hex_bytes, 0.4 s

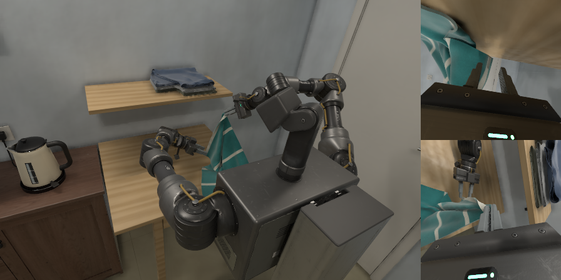R 116 483 1005, -64 62 45, -30 -74 60, 3. L 16 742 1036, 82 50 27, -31 0 95, 38. Base. Camera 1623, 4 54 84, 100 -7 0

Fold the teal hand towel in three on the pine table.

800800800800800800FFF80B7F38E5800800800A80800800800
